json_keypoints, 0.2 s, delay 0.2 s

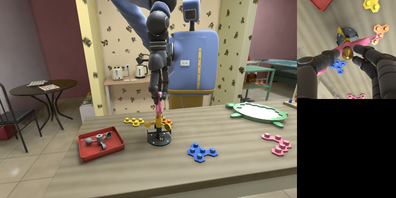R 775 -203 201, 1 0 -100, -97 23 -1, 29, tips 0 -27 177, 15 25 178, -15 25 179. Camera 1355 -154 403, -93 -14 -34, -14 99 -4
{"arm": {"points": [774.7, -202.6, 320.8, 799.2, -208.1, 201.0, 751.5, -197.0, 200.7], "thumb": [0.0, -26.6, 177.1], "index": [15.2, 24.7, 178.0], "middle": [-15.2, 25.0, 178.5]}}

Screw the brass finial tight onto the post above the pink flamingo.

{"arm": {"points": [773.5, -201.0, 321.8, 794.3, -186.6, 201.9, 754.2, -214.7, 201.6], "thumb": [0.0, -27.1, 177.0], "index": [15.2, 24.8, 178.0], "middle": [-15.2, 24.8, 178.5]}}
